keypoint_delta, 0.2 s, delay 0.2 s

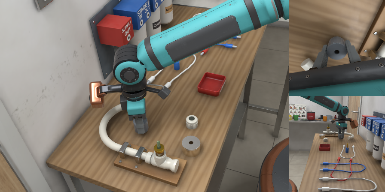R -93 724 678, 0 100 -1, 2 -1 -100, 42. Camera 755, -8 67 74, 99 11 0

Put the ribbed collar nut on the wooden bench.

R501509500500499491498500511
